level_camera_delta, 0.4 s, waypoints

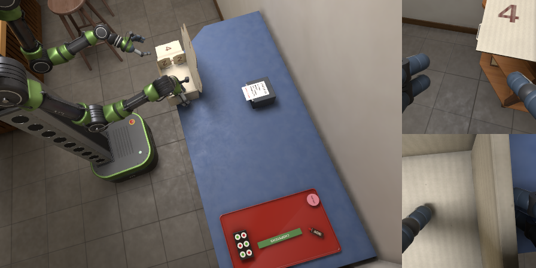R -181 1112 622, 36 93 0, 26 -10 -96, 75, tips 0 -46 145, 12 46 146, -12 46 147. L -419 1102 947, 64 66 40, 42 13 -90, 76, tips 0 47 145, 12 -46 146, -12 -46 147. Base. Camera 1137, -8 93 34, 100 9 0

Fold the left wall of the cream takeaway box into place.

R486505505500501500501t500499500i500500500m500501500 L500500500500500500499t500499499i500500500m500500500 B500500500
